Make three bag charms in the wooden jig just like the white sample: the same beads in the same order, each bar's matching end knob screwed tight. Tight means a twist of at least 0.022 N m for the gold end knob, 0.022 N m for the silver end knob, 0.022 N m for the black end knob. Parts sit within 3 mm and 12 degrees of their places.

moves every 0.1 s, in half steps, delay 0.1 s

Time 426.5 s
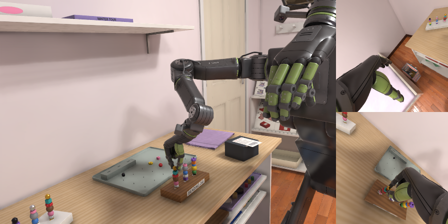C513 R497600469500600500422500562004t516533625i516559626m507545572r490541564l479541557e512521522 L549527364500600500586500552096t515512623i521394624m504394625r487393622l472396602e623529352

Rt497497500i502504500
Rt492500500i507501500
Rt489504500i511497500
Rt489506500i510494500
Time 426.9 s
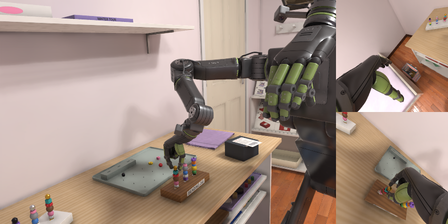C513 R497600469500600500422500562007t509531625i522561626m507545572r490541564l479541557e512521522 L549527364500600500586500552096t515512623i521394624m504394625r487393622l472396602e623529352

Rt495507500i504494500
Rt502508499i499492499
Rt507509499i495491498
Rt509506499
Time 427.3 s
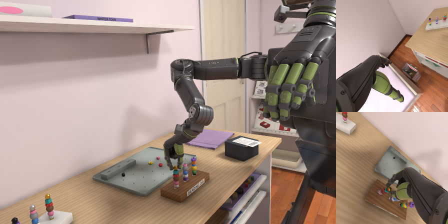C513 R497600469500600500422500562000t505539624i526554626m507545572r490541564l479541557e512521522 L549527364500600500586500552096t515512623i521394624m504394625r487393622l472396602e623529352

Rt507504500
Rt507504499i497495498
Rt507504499i497495498
Rt507505498i496494497
